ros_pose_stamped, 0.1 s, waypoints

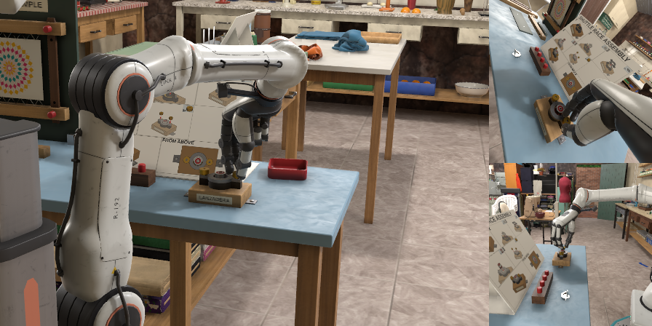R 574 65 877, 2 5 -100, 59 81 5, 13, tips 22 49 176, 34 84 178, 9 84 177, -14 58 84, -31 58 76. Base. Camera -699 -724 1334, 82 50 -29, 53 -85 3
pose: {position: {x: 0.5735, y: 0.0650, z: 0.8774}, orientation: {x: 0.310, y: 0.950, z: 0.025, w: 0.002}}
gripper: {position: 0.0133}
thumb: {thumb_x: 0.0215, thumb_y: 0.0490, thumb_z: 0.1761}
index: {index_x: 0.0343, index_y: 0.0835, index_z: 0.1778}
middle: {middle_x: 0.0090, middle_y: 0.0837, middle_z: 0.1770}
ring: {ring_x: -0.0137, ring_y: 0.0576, ring_z: 0.0837}
little: {little_x: -0.0308, little_y: 0.0578, little_z: 0.0756}
base: {forward: 0.0000, left: 0.0000, turn_left: 0.000}

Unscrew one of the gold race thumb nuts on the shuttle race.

pose: {position: {x: 0.5729, y: 0.0656, z: 0.8808}, orientation: {x: 0.487, y: 0.873, z: 0.022, w: 0.014}}
gripper: {position: 0.0185}
thumb: {thumb_x: 0.0221, thumb_y: 0.0465, thumb_z: 0.1761}
index: {index_x: 0.0344, index_y: 0.0867, index_z: 0.1777}
middle: {middle_x: 0.0090, middle_y: 0.0862, middle_z: 0.1770}
ring: {ring_x: -0.0137, ring_y: 0.0571, ring_z: 0.0852}
little: {little_x: -0.0304, little_y: 0.0577, little_z: 0.0758}
base: {forward: 0.0005, left: -0.0003, turn_left: 0.000}
